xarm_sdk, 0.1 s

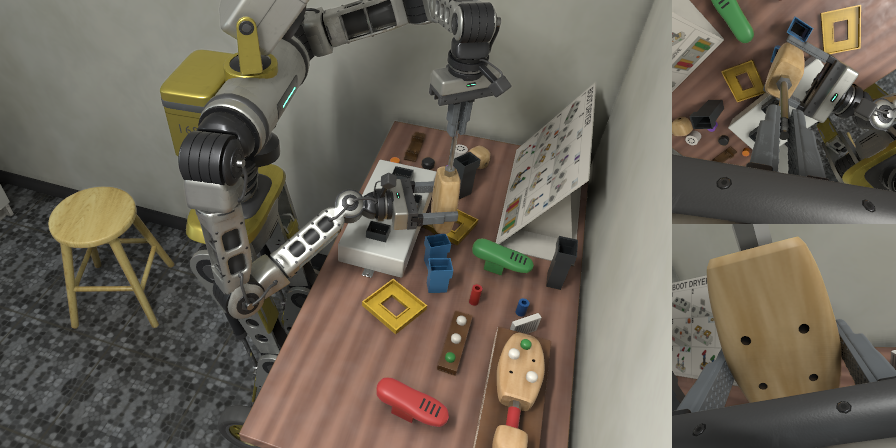R 447 20 206, 94 33 0, 33 -94 1, 83. L 440 18 394, 0 0 -100, -83 -56 0, 9. Base. Camera 470 -921 1037, -20 69 -70, 96 27 -1
right.set_servo_cartesian([446.7, 19.5, 206.2, 64.4, -89.5, 135.0])
right.set_gripper_position(642)
left.set_servo_cartesian([440.4, 18.2, 394.0, -179.9, 0.0, -56.3])
left.set_gripper_position(69)
base.move(0.0, 0.0, 0.0)

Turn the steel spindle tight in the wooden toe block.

right.set_servo_cartesian([446.4, 19.9, 207.3, 47.3, -89.5, 152.5])
right.set_gripper_position(565)
left.set_servo_cartesian([440.3, 18.0, 394.0, -179.9, 0.0, -56.5])
left.set_gripper_position(0)
base.move(0.0, 0.0, -0.1)
